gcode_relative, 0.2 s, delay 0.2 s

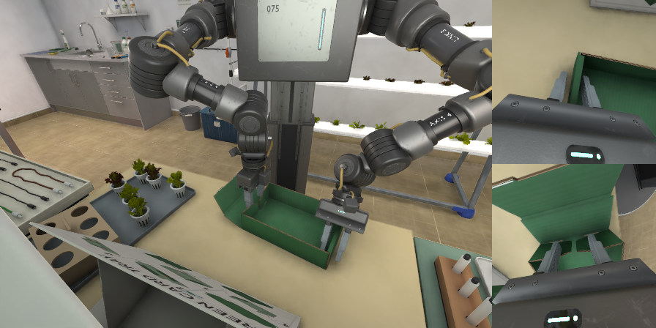R 402 -77 51, -1 0 -100, -93 37 1, 52. L 536 136 27, 54 -18 -82, -37 -93 -4, 28. Base. Camera 926 27 533, -81 -20 -55, -21 98 -4

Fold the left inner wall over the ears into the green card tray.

T2 G91 G1 X0.6 Y0.3 Z-0.1 A0.0 B0.0 C0.3 S7.7
